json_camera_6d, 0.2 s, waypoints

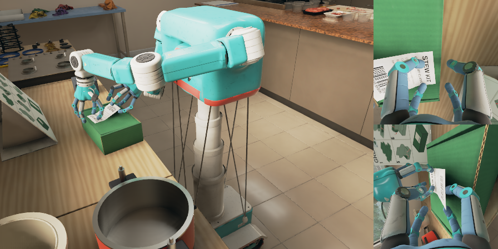R -276 -77 1132, -71 69 -12, 70 71 -7, 50, tips 0 -32 123, 31 0 123, 0 32 123, -32 0 123. L -371 -33 1113, -6 89 46, -17 44 -88, 60, tips 0 37 124, 36 0 122, 0 -37 123, -37 0 124. Base. Camera 607, -4 -87 -50
{"right": {"position": [-0.276, -0.077, 1.132], "rotation": [-0.037, 0.135, 0.990, 0.703, 0.707, -0.070], "gripper": 0.050, "thumb": [0.000, -0.032, 0.123], "index": [0.031, 0.000, 0.123], "middle": [0.000, 0.032, 0.123], "ring": [-0.032, 0.000, 0.123]}, "left": {"position": [-0.371, -0.033, 1.113], "rotation": [0.984, 0.132, -0.122, -0.169, 0.444, -0.880], "gripper": 0.060, "thumb": [0.000, 0.037, 0.124], "index": [0.036, 0.000, 0.122], "middle": [0.000, -0.037, 0.123], "ring": [-0.037, 0.000, 0.124]}, "base": [0.000, 0.000, 0.000]}

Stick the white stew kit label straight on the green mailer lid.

{"right": {"position": [-0.266, -0.080, 1.137], "rotation": [-0.045, 0.135, 0.990, 0.709, 0.703, -0.063], "gripper": 0.050, "thumb": [0.000, -0.032, 0.123], "index": [0.031, 0.000, 0.123], "middle": [0.000, 0.032, 0.123], "ring": [-0.032, 0.000, 0.123]}, "left": {"position": [-0.370, -0.027, 1.117], "rotation": [0.984, 0.136, -0.118, -0.167, 0.442, -0.881], "gripper": 0.060, "thumb": [0.000, 0.036, 0.123], "index": [0.037, 0.000, 0.125], "middle": [0.000, -0.036, 0.123], "ring": [-0.037, 0.000, 0.124]}, "base": [0.000, 0.000, 0.000]}
